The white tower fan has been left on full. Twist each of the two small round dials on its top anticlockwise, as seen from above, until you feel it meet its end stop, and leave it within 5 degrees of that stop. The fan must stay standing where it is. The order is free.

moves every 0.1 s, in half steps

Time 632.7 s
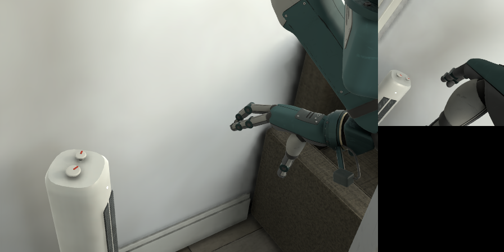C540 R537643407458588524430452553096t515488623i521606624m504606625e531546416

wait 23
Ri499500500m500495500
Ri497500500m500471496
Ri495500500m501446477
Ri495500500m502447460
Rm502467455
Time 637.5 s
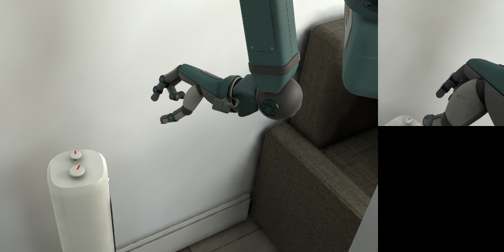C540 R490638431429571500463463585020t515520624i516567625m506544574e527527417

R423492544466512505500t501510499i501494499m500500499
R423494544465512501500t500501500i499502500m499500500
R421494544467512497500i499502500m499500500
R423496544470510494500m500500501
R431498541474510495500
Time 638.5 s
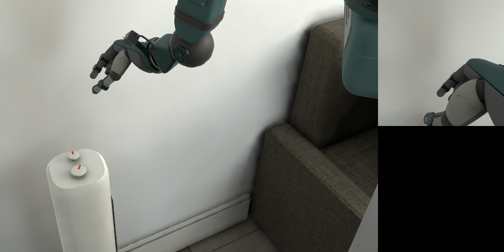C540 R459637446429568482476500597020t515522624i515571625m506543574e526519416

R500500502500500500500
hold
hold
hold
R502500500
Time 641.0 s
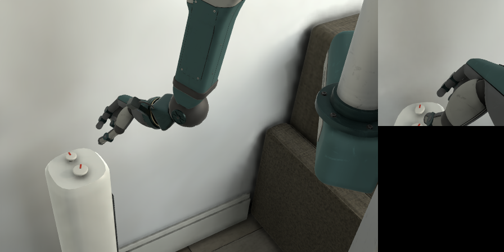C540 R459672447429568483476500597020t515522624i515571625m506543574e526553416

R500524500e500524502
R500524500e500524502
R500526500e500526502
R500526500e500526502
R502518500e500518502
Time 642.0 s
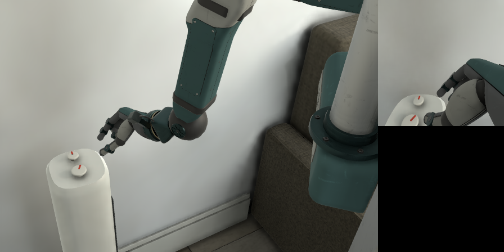C540 R459679447429568483476500597020t515522624i515571625m506543574e526561416

R500500500
hold
hold
R485508505
R469518508500498500500
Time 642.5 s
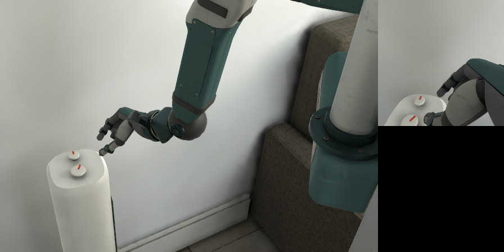C540 R458680447429568482476500597020t515522624i515571625m506543574e526562416

R459522510
R457522511500498500500
R456520513500498500500
R458520515
R466522513500498500500
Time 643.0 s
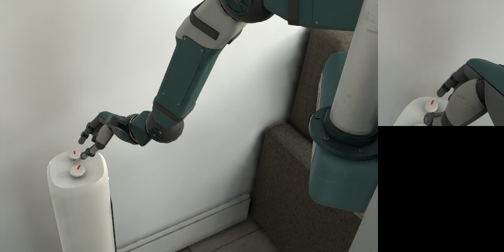C540 R446686450429568481474500597020t515522624i515571625m506543574e526573414

R473524509
R485524507
R497522505
R503518504
R504512501t500506500i500496500
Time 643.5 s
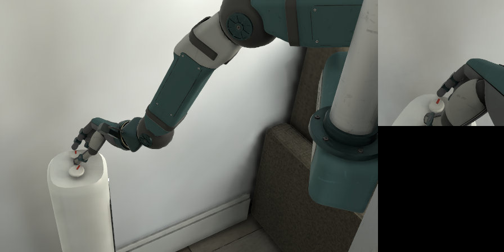C540 R443692451430568480473500596020t515522624i515571625m506543574e527582412

R502508502
R502504502i500496500
R504502501t500505500i500496500
Rt500504500i500496500
Rt500502500i500498500
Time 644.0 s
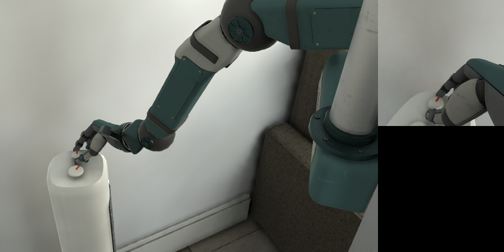C540 R443693451430568481474500596011t515529625i515567625m506543574e527583412

R502500500500500500500t500505499i501495499m500500499
R504500499t501511497i502489497m500500497
Rt501515495i502485495
Rm500500497
Rt500515495i502484495m500500497
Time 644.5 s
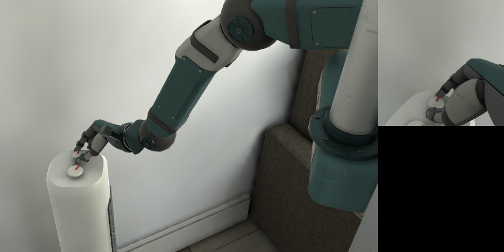C540 R444693451430568481474500596009t516530624i515565625m506544572e527582413

Ri502485496m500500497
Rm500500497
R500498500m500500497
hold
R498498500501498496500m500500497
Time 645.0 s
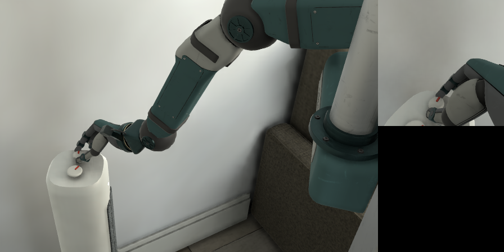C540 R444693451430568481474500596009t515530624i515565625m506544567e527582413

R498498500504494487500
R496496501508488478500m500500497
R494496499511482471500
R494494499513478471500
R494496499513476471500m500501499
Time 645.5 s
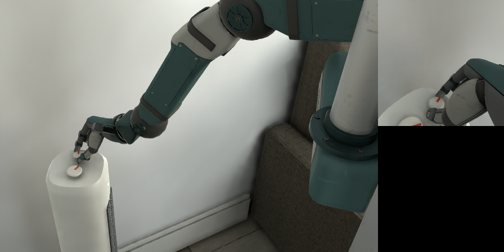C540 R444693451447582479462500593009t515530624i515565625m507544564e526578413

R492496500513476471500
R494496499513474473500
R494496499515472474500
R494498499516472476500
R494498499516470478500
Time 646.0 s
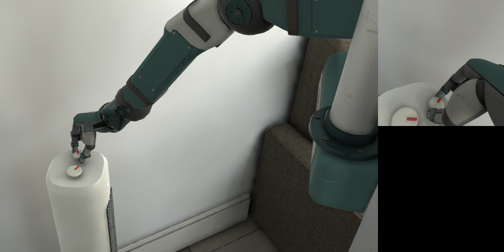C540 R444693451473594480441500581010t515530624i515565625m507545563e526576413

R494498499516470480500
R495498497517470482500
R495500497517468484500
R495500497520468486500
R495500497520468486500
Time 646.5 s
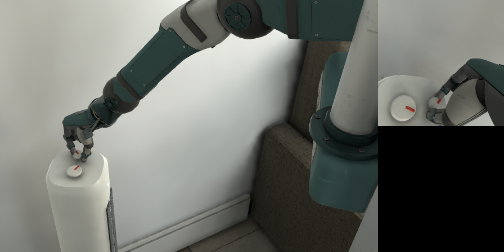C540 R443692451493599491421500561010t515529624i515564625m507545563e525577411

R495500497518468486500
R497502496520468488500
R499502496520468490500
R499502496521468492500
R499502496521470492500
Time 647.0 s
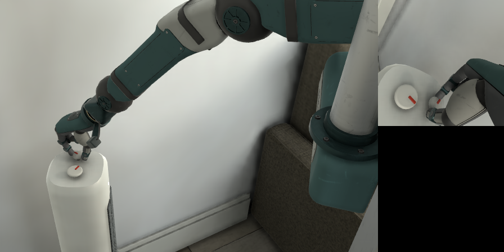C540 R443692451503600509407500536009t515530624i515564625m507545563e524577410

R501504496519472494500
R501504496518476496500t500510498i501492498
R502504498514482497500t500505499i501496499m500500502
R502504498508490498500t500502500i500498500m500500501
R500502500t500499500i500500499m500500499
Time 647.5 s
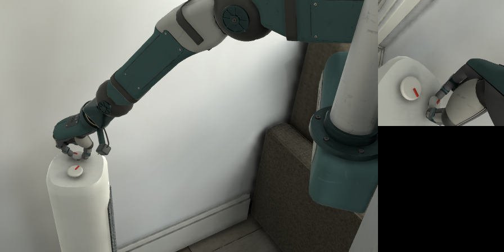C540 R443692451504597523402500518010t516530624i515565625m507545564e524576409

Rt500498500i500502500m500500499
R498500500t500496500i500504500
R498498500496504501500t499494500i500506501m500499503
R498498502490512502500t499494500i500505500m500499506
R501498504484522503500t500496500
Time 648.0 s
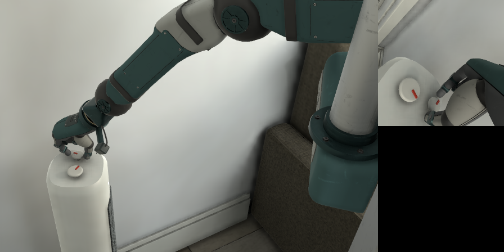C540 R442692451504598520402500521019t515523624i515571625m507544566e524577409

R503498504481528506500t500499500i500501500m500500506
R501498504479530508500m500500506
R501498504479532508500
R503498504479532508500
R503498504480532510500
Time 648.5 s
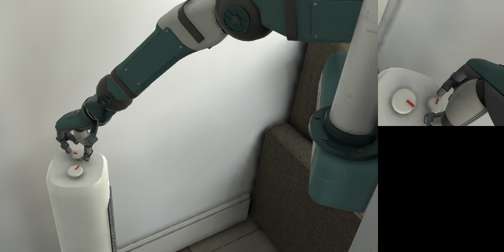C540 R443692451501600501412500547020t515522624i515572625m507543573e525577411

R503500504482532512500
R503500504482530514500
R505500503482530514500
R505500503483530516500
R505500503483530518500
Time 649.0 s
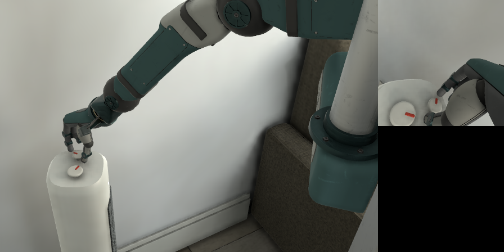C540 R443692451486598486428500570020t515522624i515572625m507543574e525576412

R505500503484530520500
R506502501484530520500
R506502501484528522500
R504504501486526523500
R506504501487526525500
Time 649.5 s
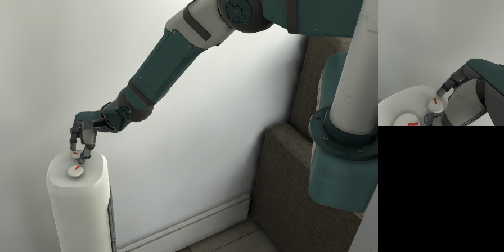C540 R443692451463591479449500586020t515522624i515572625m507543574e526575413

R506504501487526525500
R506506501487524527500
R506506499489522529500
R508508498489520529500t500503500i500497500
R504506499491516526500t500505500i500495500
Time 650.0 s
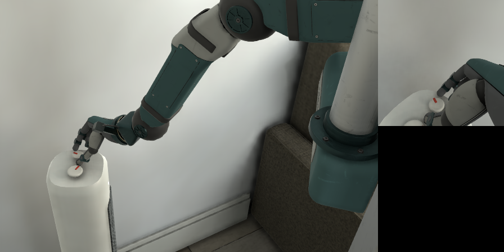C540 R443692451438576479468500595020t515523624i515571626m507543574e526579413

R504506499494512520500t500505500i500494500
R502502500496506513500t500505500i500494500
Rt500504500i500494500
Rt500504500i500499500
Rt500503499i501495498
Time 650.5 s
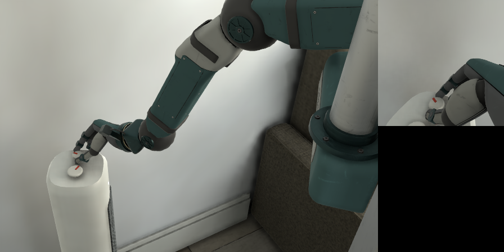C540 R444693451430568481474500597011t515528625i515566626m507543574e527582413

Rt501509497i502489496m500500498
R500498500503498495500t501514496i503483495m500500497
R498498500504494487500t501515495m500500497
R498496500506488478500m500500497
R496494501509482474500t500511497i501488497m500500497
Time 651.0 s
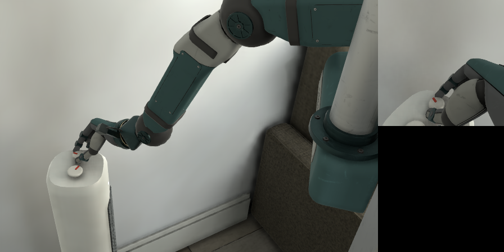C540 R443693451437574479469500595009t516530624i516564625m507544570e527580413

R496496501513480471500t500506499i500492498m500500497
R496496501513478471500t500505499i500493498m500500497
R496496499513476471500m500500497
R496496499513474473500t499507498m500500497
R496496499514474477500
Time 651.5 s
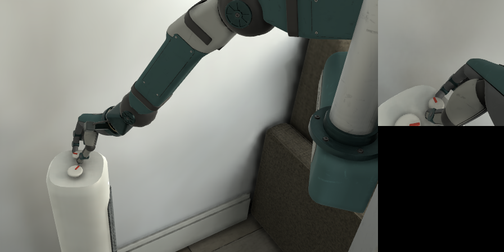C540 R443693452462590478450500587011t516528624i515564625m507544566e526576413

R495496497514472479500m500501498
R495498497516472478500
R495498497516470480500t499507498i501492498m500501498
R495498497515472483500t499508498i501491498
R498498498515474485500
